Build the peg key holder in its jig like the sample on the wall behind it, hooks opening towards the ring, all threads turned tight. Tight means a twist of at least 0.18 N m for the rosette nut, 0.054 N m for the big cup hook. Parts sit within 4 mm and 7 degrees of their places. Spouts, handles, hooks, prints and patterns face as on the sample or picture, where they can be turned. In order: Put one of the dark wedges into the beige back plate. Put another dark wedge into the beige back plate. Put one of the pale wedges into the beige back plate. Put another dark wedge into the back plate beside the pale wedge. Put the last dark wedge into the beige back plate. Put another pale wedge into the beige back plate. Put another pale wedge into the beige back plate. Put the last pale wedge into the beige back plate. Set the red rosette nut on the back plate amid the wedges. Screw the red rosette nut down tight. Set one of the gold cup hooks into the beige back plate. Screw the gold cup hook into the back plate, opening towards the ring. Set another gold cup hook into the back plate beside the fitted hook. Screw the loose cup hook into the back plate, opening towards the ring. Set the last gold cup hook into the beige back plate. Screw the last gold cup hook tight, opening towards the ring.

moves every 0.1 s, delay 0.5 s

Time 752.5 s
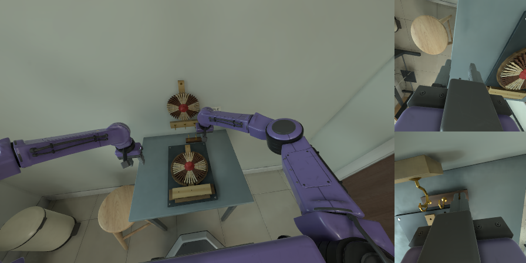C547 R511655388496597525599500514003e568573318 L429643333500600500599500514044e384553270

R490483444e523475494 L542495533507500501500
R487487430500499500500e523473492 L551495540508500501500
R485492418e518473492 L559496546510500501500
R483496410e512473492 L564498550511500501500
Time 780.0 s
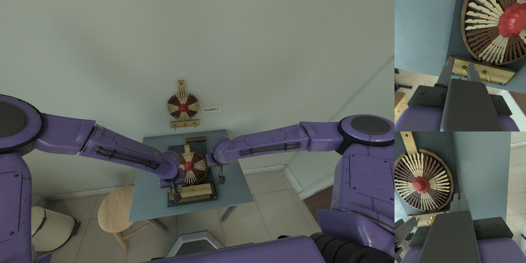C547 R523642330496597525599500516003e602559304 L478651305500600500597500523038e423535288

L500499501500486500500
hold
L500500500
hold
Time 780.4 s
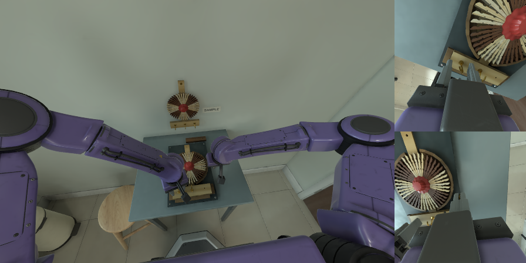C547 R523642330496597526599500516003e602559305 L481651304500600500590500544038e428533288

hold
hold
L500500498
L501500498500500500462
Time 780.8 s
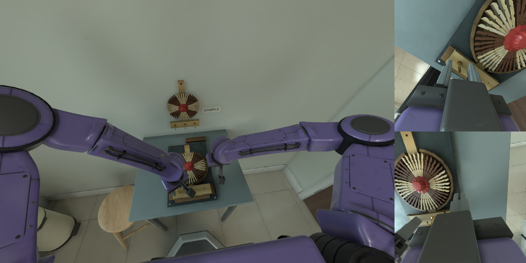C547 R523642331495597525599500516003e602559305 L481651304499600500580501560038e430531288

hold
hold
hold
L500500499500501499500
L500500499500506499500e494503501
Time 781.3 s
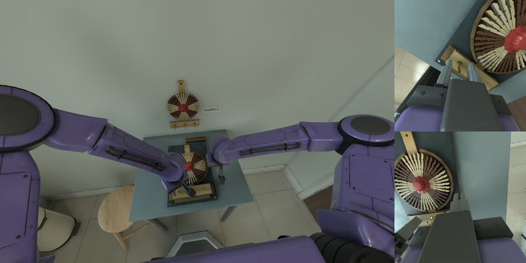C547 R523642330495597525599500516003e602559305 L481651304499600500580501560038e431531288

L500500499500513500500
L500500499500521500500e489508503
L500500499500527500500
L500500499500530500500
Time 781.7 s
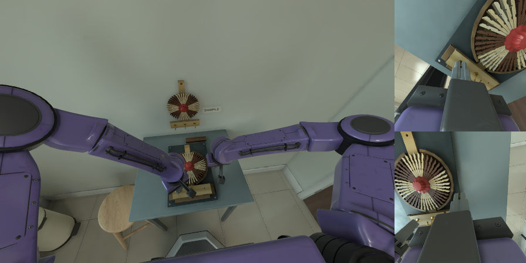C547 R523642330496597525599500516003e603559305 L481651304499600500580501560003e431531288

L500500499500531500500e486511504
L500500499500529500500
L500500499500524500500
L500500499500516500500
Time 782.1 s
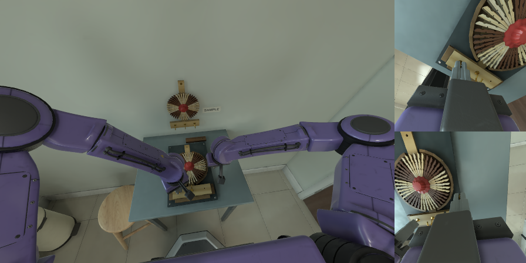C547 R523642330495597525599500516003e602559305 L481651304500600500586500551003e429532288

L500500499500509500500
hold
hold
hold
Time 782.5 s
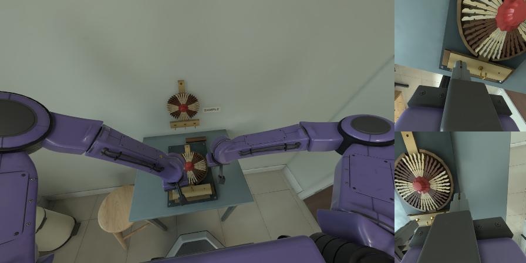C547 R523642330495597525599500516003e602559304 L481651304500600500598500521003e425535289

L500500498500503501523
hold
hold
hold
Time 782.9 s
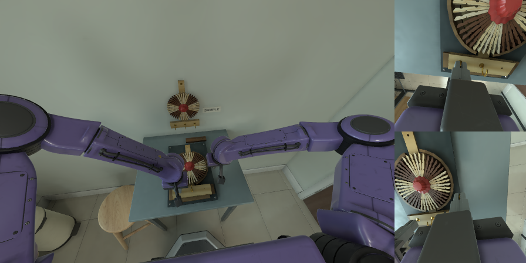C547 R523642330496597525599500516003e603559304 L481651304501600501600499510003e424536289

hold
L500497500
L500494500
L500488500
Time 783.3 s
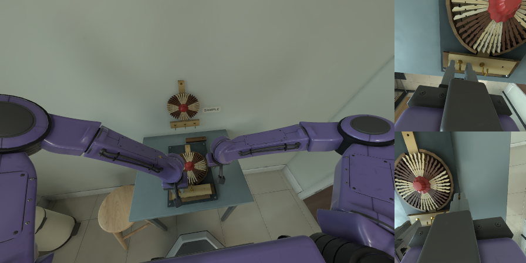C547 R523642330495597525599500516003e602559305 L481651304501600501600499508026e424537289

R499500498 L498483500e491493493
R495500490 L491478501e482491488
R489501479 L479474503500499500500e472489482
R480504464 L461472505500498500500e458489473
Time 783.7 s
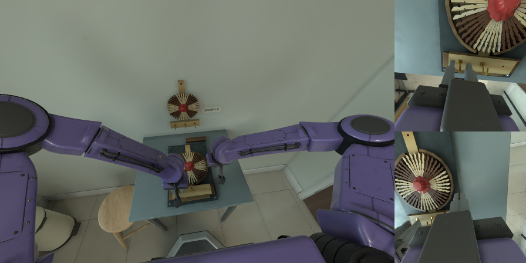C547 R523642330495597525599500516003e602559305 L481651304500600501600500507026e424536289

R473507453 L444472506499497500500e445491464
R471511449 L429474507499497500500e436496454
R473512453 L421477507499497500500e434502447
R481511466 L420482507500497500500e438508445
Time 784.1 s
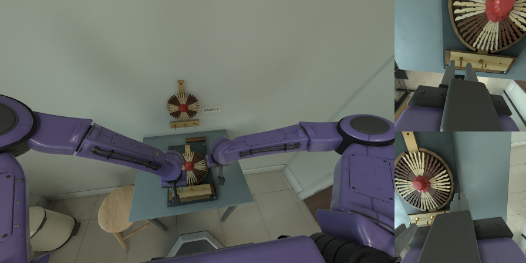C547 R522642329495597525599501516003e602559305 L480646304500600501600500507026e421534287

R490508481 L426487506500497501500e447513448
R496505491 L439492505500497501500
L454496504
R500501499500499500500 L472499503
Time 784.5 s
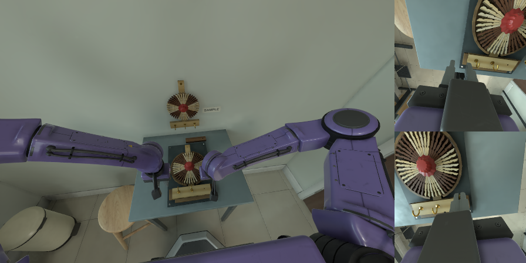C547 R514645315496597526599500516003e594557309 L462637306500600500600499510026e406531277

hold
hold
hold
hold
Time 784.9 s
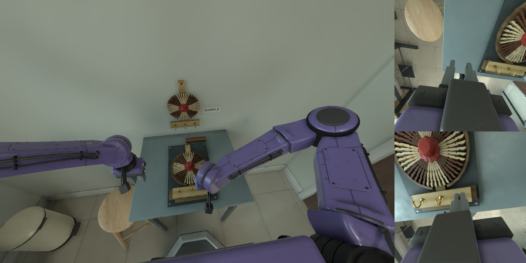C547 R511647309496597526599500516003e587558312 L440632308501600501599499513026e388534260

R501502500
R501504501
R501506501
R500506500
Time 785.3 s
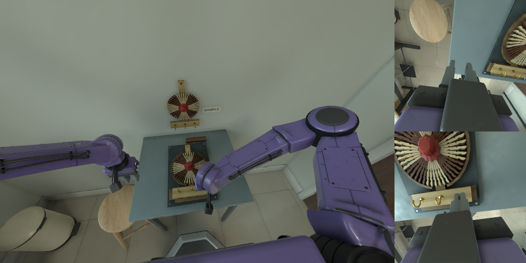C547 R511647308495597525599500517003e587558312 L435632308500600501599500514026e384536256

R500505500
R500505500
R500505500
hold
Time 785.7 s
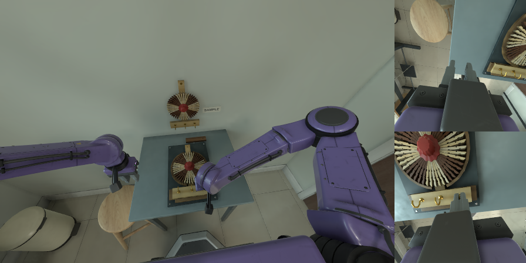C547 R511648309495597526599500517003e587558312 L435632309500600501599500514026e384536256

R500503500
R500503500499502500500
R500503500499508500500
R500503500499517500500
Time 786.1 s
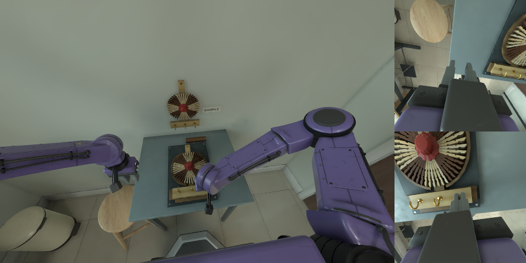C547 R511650309495597525599500517004e587559313 L435632308500600501599500514026e384536256

R501503500500527500500e484498505
R501503499500534500500
R501503499500535500500
R501503499499531501500 L500500500
R501503499499521501500
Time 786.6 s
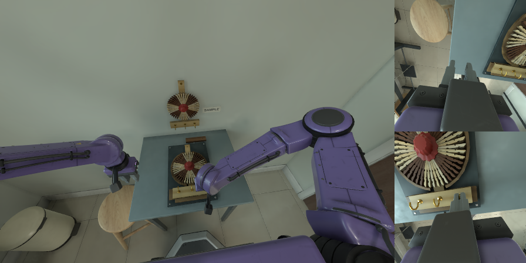C547 R511650309496597526599500515003e586559313 L435632309500600501599500514026e384536256

hold
hold
R500503499500502500500
hold
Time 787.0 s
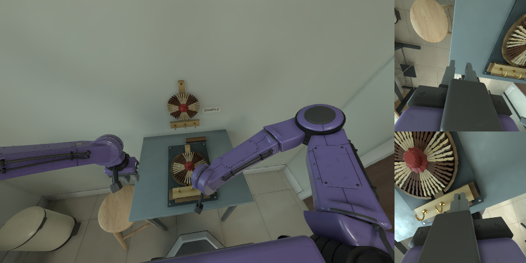C547 R511650309505596526599500483003e580558314 L435633309500600501599500514026e384536256

hold
hold
hold
R500503499499500500535
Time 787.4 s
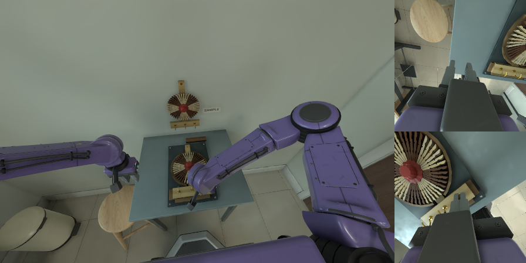C547 R511650309509597525594500466003e577556315 L435633308500600501599500514026e384536256

hold
hold
hold
R502499500496500502500e512506498
R504497499489500505500
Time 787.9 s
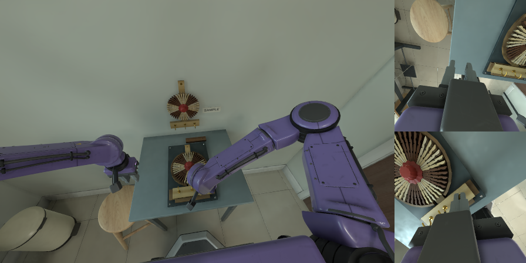C547 R511650309509596525594500465003e577556315 L435633308500600501599500514026e384536256

R505496498483500507500
R506495498480500508500
R508496502483499506500
R512498510489498504500
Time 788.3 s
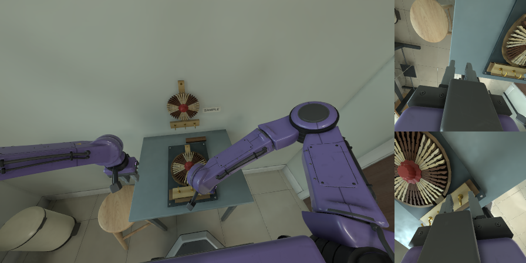C547 R511651308509597524594500465038e577556315 L435633308500600501599500514026e384536256

R515499514e524508491
R519500512498497501500
R519500503499496500500
R516501492500496500500
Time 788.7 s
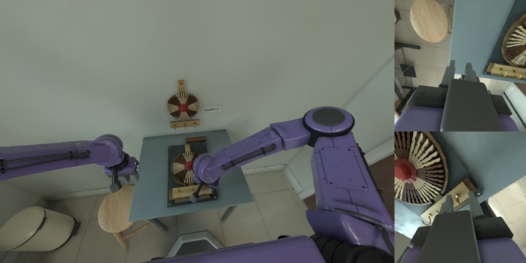C547 R512650308502600507594500465038e585559313 L435632308500600501599500514026e384536256

R510501482500496500500
R502501474500496500500
R494500473500496500500e491500504
R487500476500496499500e484501509
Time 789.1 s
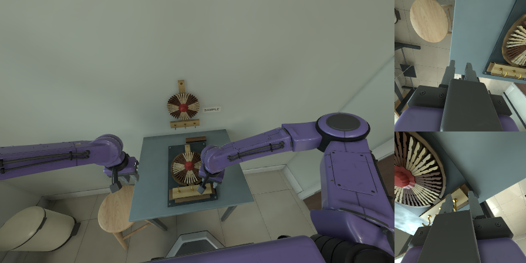C547 R517649312500600500595500468038e594561310 L435632308500600501599500514026e384536256

R483500485500496500500
R481500497500496500500
R484501509
R489501519500496500500
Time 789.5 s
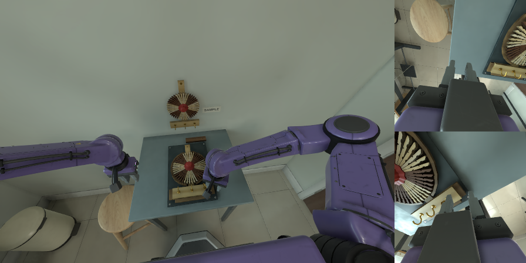C547 R520650306499600500596501472038e598562308 L435632308500600501599500514026e384536256

R496500525500496500500
R504500530500496500500e508504497
R512500527500497500500e514505494
R517501518500497500500
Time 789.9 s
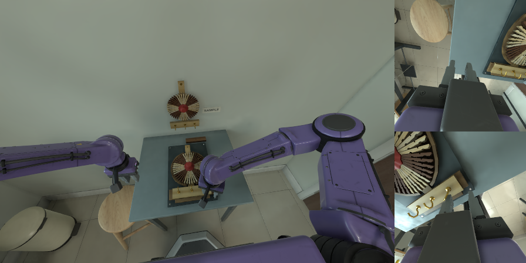C547 R515650302500600500597500476038e593562311 L435633308500600501599500514026e384536256

R519500506501496500500
R517500494501496500500
R513500483500496500500
R506500475500496500500
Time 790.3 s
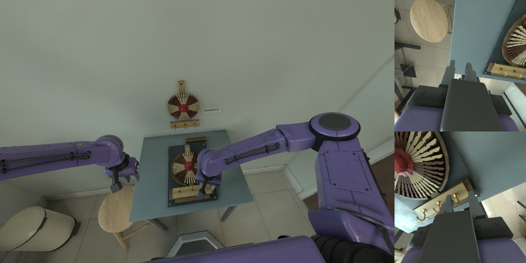C547 R514650310500600500598500480038e591562312 L435633308500600501599500514026e384536256

R498501473500496500500e499501501
R491501474500496500500
R485500483500496500500
R482500494500496500500
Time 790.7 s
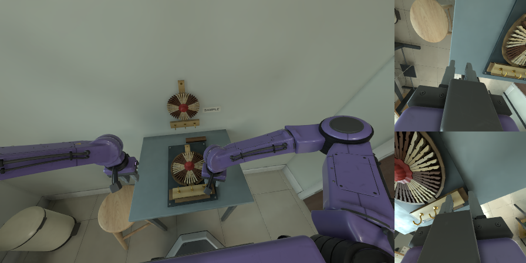C547 R520650312500600500599500484038e597563309 L435632308500600501599500514026e384536256

R483500506499496500500
R486501517499496500500
R492500525500496500500e495505503
R500500530
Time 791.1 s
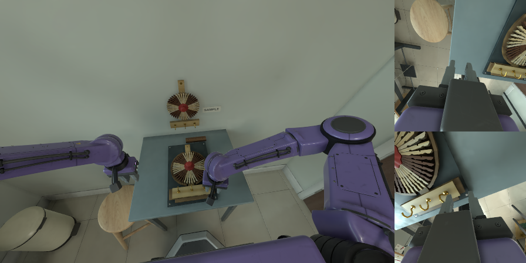C547 R519650304500600500599500488038e597563309 L435632308500600501599500514026e384536256

R508501527500497500500
R514501520500497500500
R517501509500496500500
R518500497501496500500
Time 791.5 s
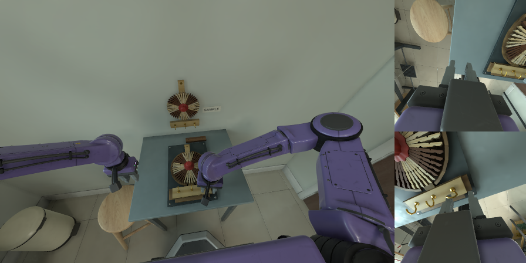C547 R514650305500600499600500493038e592562311 L435632308500600501599500514026e384536256

R515500485500496500500
R510500476500496500500e512503494
R502500473500496500500e502501499
R494500473500496500500e495503503
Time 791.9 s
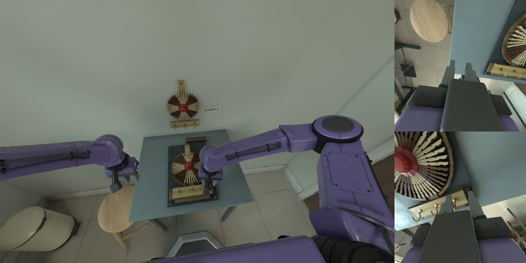C547 R516650313500600500600500496038e593564310 L435633308500600500599500514026e384536256

R487500481500496500500e487501507
R483501491500496500500e483502509
R482501504500496500500e483501509
R484500515500496500500
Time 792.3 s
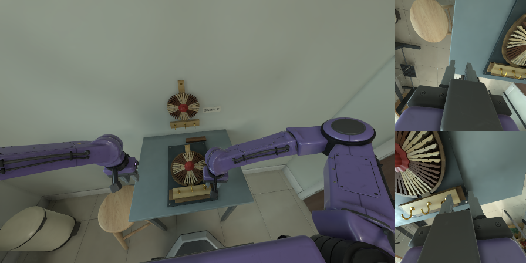C547 R520651309500600500600500501038e598564308 L435632308500600500599500514026e384536256

R489500524500496500500
R496500529500496500500
R504500529500497500500
R511500522500497500500
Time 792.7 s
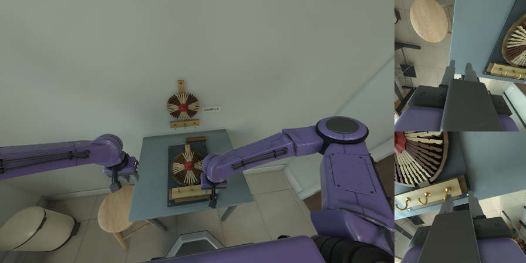C547 R517650303500600500600500505038e595564310 L435632308500600501599500514026e384536255

R516500511500497500500
R518500499500496500500e520503491
R517501488500496500500e519504491
R513501478500496500500
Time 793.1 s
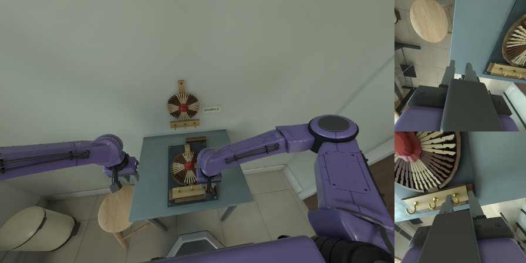C547 R514651310500600500600500509038e592565312 L435632308500600501599500514026e384536256

R506501474500496500500
R498500473500496500500
R490500479500496500500
R484500489500496500500
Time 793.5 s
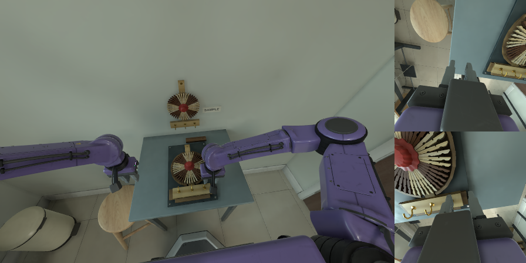C547 R518651314500600500599500513038e596565310 L435632308500600501599500514026e384536256

R482500501500496500500e482502509
R482500512500496500500e485505508
R484500517500493500500e486504507
R487500516500487500500e489504505 Le499501500
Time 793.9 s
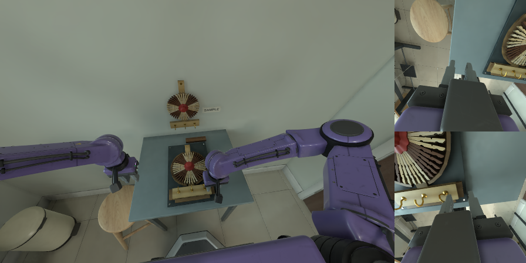C547 R520651306500600500599500517038e598566308 L435632308500600501599500514026e384536256

R490501509500481500500e492504504
R492501501500477500500e494505503
R495500497500475500500e496504502
R497499497500474500500e498504501
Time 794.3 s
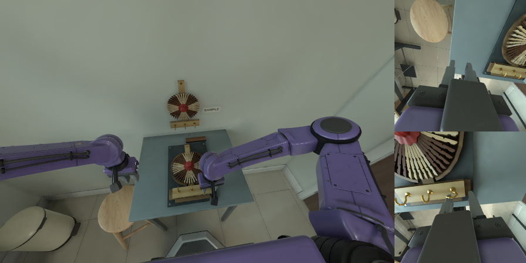C547 R515651306500600500598500522038e593565311 L435632308500600501599500514026e384536256

R499500498500479500500
R500500500500486500500
R500500500
hold
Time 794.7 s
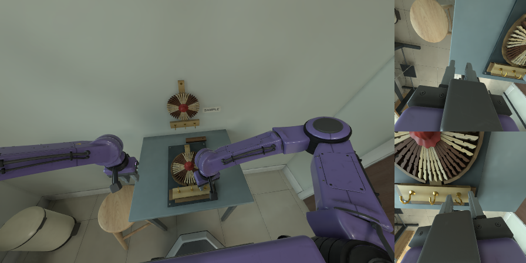C547 R512651309500600500591500541038e590567312 L435632308500600501599500514026e384536256

hold
hold
R500500500500500500462
hold
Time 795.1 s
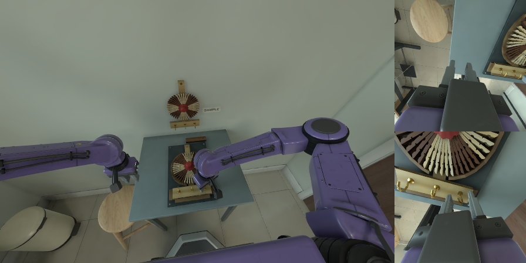C547 R511651308500600500580500560038e590568312 L435632308500600501599500514026e384536256

R500500501
hold
R500500501500501500500
R500500501500506500500
R500500501500513500500
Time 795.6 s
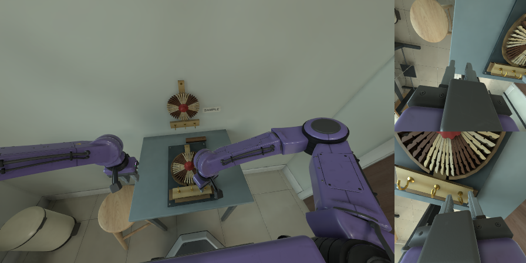C547 R511651308500600500580500560024e590568313 L435632308500600501599500514026e384536256

R500500501500521500500e501497500
R500500501500527500500
R500500501500531500500
R500500501500532500500e500496500
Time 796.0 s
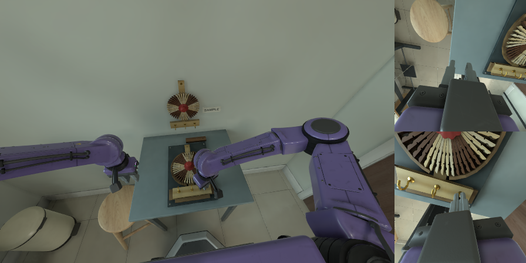C547 R511651309500600500580500560003e590568313 L435632308500600501599500514026e384536256

R500500501500529500500
R500500501500524500500
R500500501500516500500
R500500501500510500500
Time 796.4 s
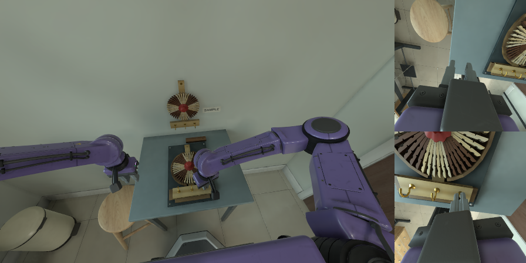C547 R511651309500600499589500545003e590567313 L435632308500600501599500514026e384536256

hold
hold
hold
hold
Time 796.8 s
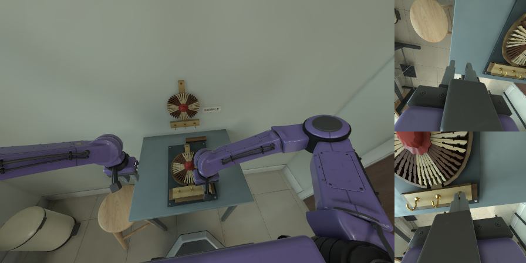C547 R511651309500600500599500516003e589565313 L435632308500600501599500514026e384536256

R500500501500503501522
hold
hold
hold
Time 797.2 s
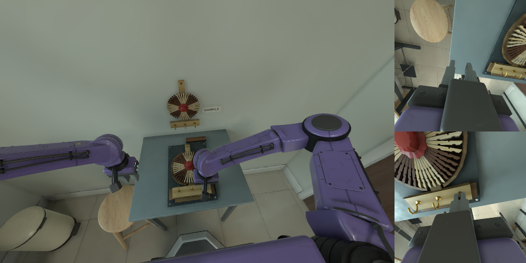C547 R511651309501600500600499510004e588565313 L435632308500600501599500514026e384536256

R500499499
R500496499
R500491500
R500486500
R506480503
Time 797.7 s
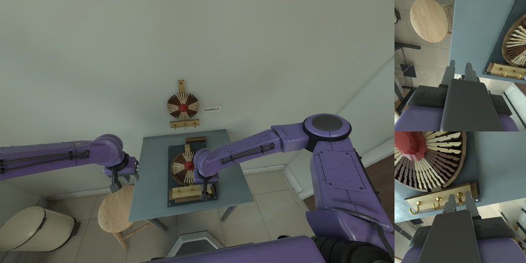C547 R511651309500600500600500508026e588565313 L435632308500600501599500514026e384536255

R515476507500499500500e520491490
R531473514500498500500
R548472522500497500500
R562473528500497500500e560497460
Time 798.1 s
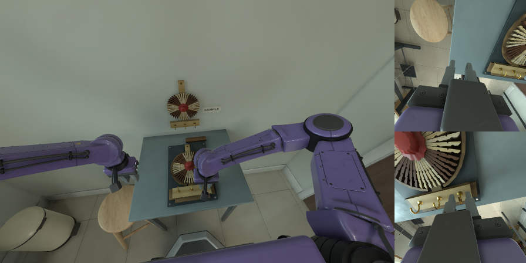C547 R511650308500600500600500507026e589564313 L435632308500600501599500514026e384536255

R569475531500496500500e562503453
R565479529500496500500
R554484524
R538489516500498499500
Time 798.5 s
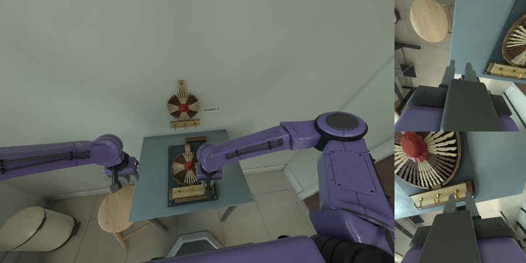C547 R515643310500600500600500508026e595561310 L435632308500600501599500514026e384536256

R522494509
R510497504500499499500
hold
hold
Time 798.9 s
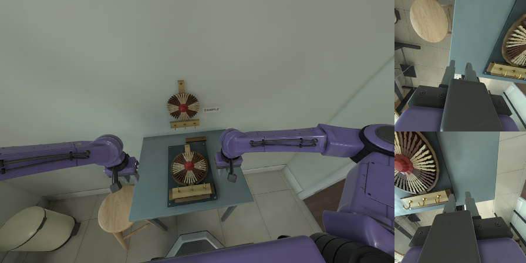C547 R534635320499600500599501512026e613561297 L435632308500600501599500514026e384536256

hold
hold
hold
hold
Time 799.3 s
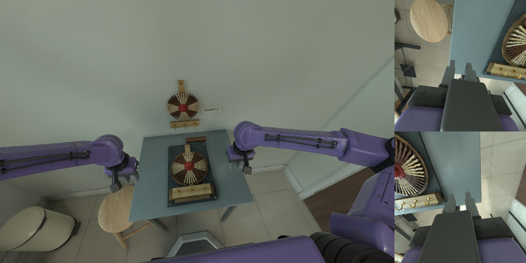C547 R544632324499600500599501514026e619562290 L435633308500600501599500514026e384536256

hold
hold
hold
hold
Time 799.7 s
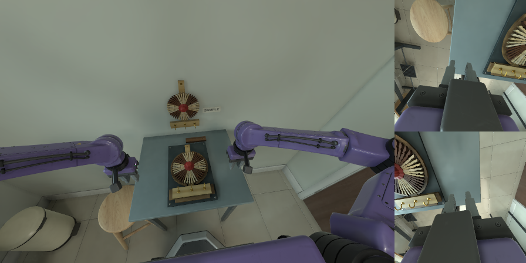C547 R544632324500600500599500514026e619562290 L435633308500600501599500514026e384536256

hold
hold
hold
hold
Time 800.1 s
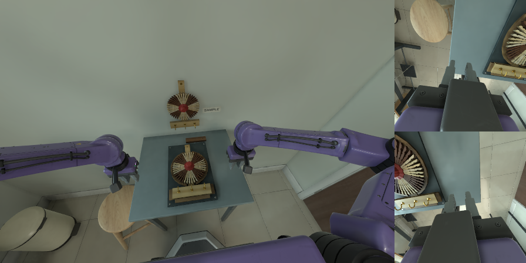C547 R544632324500600500599500514026e619562290 L435633308500600501599500514026e384536256

done
